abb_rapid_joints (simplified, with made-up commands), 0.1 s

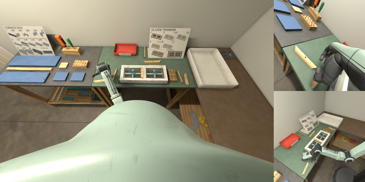R joints -27 23 92 -3 -81 4, 637 302 64, -4 -2 -100, 92 39 -4, 16, tips 22 32 128, 23 81 131, 8 53 90, -13 48 80. Torso joints 667. Base. Head 0 62. Camera 94 0 788, 47 0 -88, 0 -100 0
MoveAbsJ [-27.5,23.4,92.5,-2.6,-81.4,3.8], v10, fine, tool0;
g_MoveTo 15.6;
Set_thumb [22.3,32.1,128.3];
Set_index [23.2,81.0,130.5];
Set_middle [8.1,52.5,89.6];
Set_ring [-13.3,48.3,79.7];
Set_torso [667.3];
Set_base [0.0,0.0,0.0];
Set_head [0.0,61.9];

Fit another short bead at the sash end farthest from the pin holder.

MoveAbsJ [-34.1,25.5,87.1,-11.1,-80.3,18.5], v400, fine, tool0;
g_MoveTo 15.7;
Set_thumb [22.3,31.9,128.3];
Set_middle [8.1,52.3,89.4];
Set_ring [-13.4,48.5,79.0];
Set_base [-0.1,0.0,0.0];
